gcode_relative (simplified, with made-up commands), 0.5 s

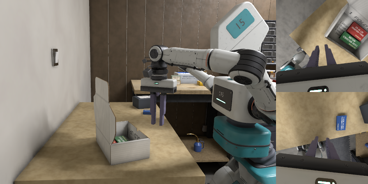R 420 -280 162, 0 0 -100, -34 -94 0, 30. L 483 204 144, -1 1 -100, 89 -46 -1, 22. Base. Camera 603 1004 404, -5 -98 -18, -100 5 2

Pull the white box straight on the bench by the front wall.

T2 G91 G1 X57.4 Y-69.2 Z-22.9 A-0.2 B0.0 C39.2 S21.7
